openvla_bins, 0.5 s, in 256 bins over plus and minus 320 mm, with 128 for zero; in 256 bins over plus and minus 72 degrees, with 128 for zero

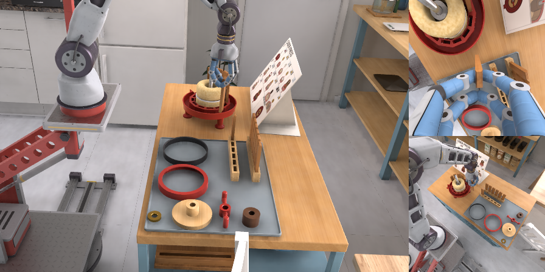R 64 -195 1504, -6 85 52, 94 22 -26, 3, tips 18 -6 145, 18 13 146, -18 5 145, -18 -4 145. Base. Camera 859, 5 -85 -53

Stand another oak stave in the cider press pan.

135 114 162 128 141 136 0 128 128 128 128 128 128 128 128 128 128 128 128 128 128 128
